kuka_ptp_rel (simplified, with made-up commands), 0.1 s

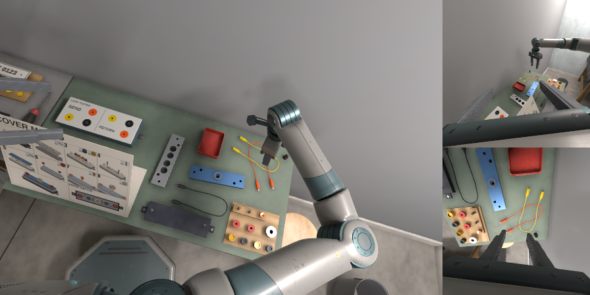R joints 51 75 -52 104 71 -100 -36, 499 -587 191, -5 -21 -98, 87 -48 6, 57. L joints 47 23 -16 141 -104 90 22, 480 21 451, 33 -85 -42, -90 -41 13, 128. Torso joints 792. Base. Camera 183 -260 983, 38 -17 -91, -2 -98 18

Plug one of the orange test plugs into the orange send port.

R: PTP_REL {A1 0.95, A2 -2.78, A3 -2.97, A4 -4.42, A5 -2.18, A6 -2.50, A7 2.38}
R: GRIP(53.0)
L: PTP_REL {A1 -0.05, A2 -0.01, A3 -0.02, A4 0.04, A5 -0.05, A6 -0.01, A7 -0.01}
